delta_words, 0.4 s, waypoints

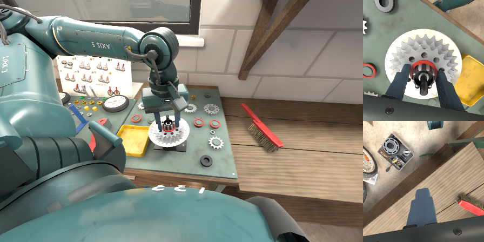R 406 197 49, 0 100 0, -84 0 55, 0. L -41 275 260, 0 100 0, -97 0 -23, 43. Base. Head 33 45. Camera 391, 0 71 71, 100 0 0

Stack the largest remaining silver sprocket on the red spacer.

L up 10 tipaway 0 open 47 B500500500 E499500
